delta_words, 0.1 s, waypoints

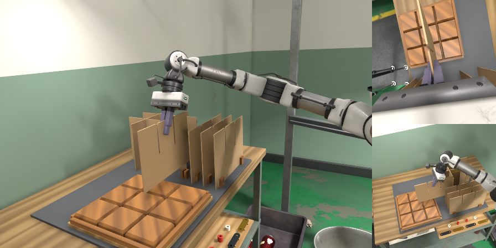R -78 245 827, -20 91 -37, -87 2 50, 3. Base. Camera 458, -1 26 96, 100 4 0

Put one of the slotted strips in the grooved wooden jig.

R left 70 near 75 cw 1 close 3 B501500500
